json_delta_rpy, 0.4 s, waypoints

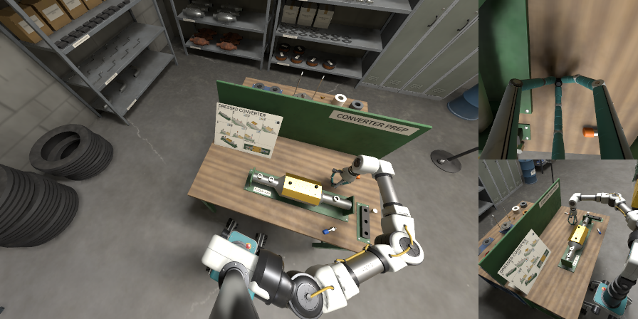R 640 -392 11, 0 0 -100, 95 -32 0, 12, tips 0 -12 199, 11 7 199, -11 6 199. Base. Camera 96 17 993, 41 19 -89, 41 -91 -1

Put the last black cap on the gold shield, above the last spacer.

{"arm": {"position": {"x": -29.1, "y": 22.7, "z": 102.6}, "grip": 0.00, "thumb": {"thumb_x": 0.0, "thumb_y": 8.9, "thumb_z": -3.1}, "index": {"index_x": -12.2, "index_y": -7.6, "index_z": -5.1}, "middle": {"middle_x": 12.3, "middle_y": -7.5, "middle_z": -5.1}}, "base": {"forward": 0.1, "left": -0.1, "turn_left": 0.0}}
